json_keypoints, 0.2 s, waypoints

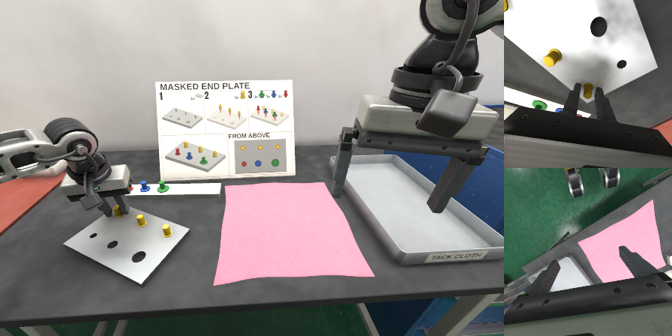R 392 -95 1030, 0 0 -100, 0 100 0, 110. L 430 430 852, 19 11 -98, -47 88 0, 27. Base. Camera 127 22 1213, 82 20 -53, 24 -97 0
{"right": {"points": [391.9, -95.0, 1150.4, 391.8, -159.8, 1030.3, 391.7, -29.8, 1030.5]}, "left": {"points": [406.9, 417.5, 969.1, 419.2, 450.9, 852.2, 441.3, 409.7, 852.1]}, "base": [0.0, 0.0, 0.000]}

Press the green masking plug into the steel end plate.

{"right": {"points": [391.9, -95.1, 1150.4, 391.8, -160.0, 1030.3, 391.7, -30.0, 1030.5]}, "left": {"points": [412.8, 414.8, 998.2, 425.8, 448.4, 881.3, 447.9, 407.1, 881.3]}, "base": [0.1, 0.0, 0.000]}
